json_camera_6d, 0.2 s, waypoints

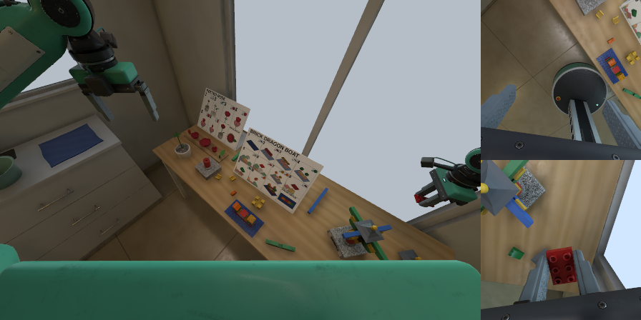R 631 134 553, 1 64 77, 37 -71 59, 31. L -286 -117 421, 0 64 77, 100 0 0, 110. Base. Camera 827, 0 -64 -77
{"right": {"position": [0.631, 0.134, 0.553], "rotation": [-0.929, -0.278, 0.243, 0.369, -0.714, 0.595], "gripper": 0.031}, "left": {"position": [-0.286, -0.117, 0.421], "rotation": [-0.002, -0.767, 0.641, 1.000, -0.002, 0.002], "gripper": 0.110}, "base": [0.000, 0.000, 0.000]}

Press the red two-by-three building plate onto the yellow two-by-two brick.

{"right": {"position": [0.571, 0.118, 0.566], "rotation": [-0.916, -0.302, 0.262, 0.400, -0.704, 0.587], "gripper": 0.021}, "left": {"position": [-0.287, -0.117, 0.421], "rotation": [-0.003, -0.768, 0.640, 1.000, -0.003, 0.001], "gripper": 0.110}, "base": [0.000, 0.000, 0.000]}
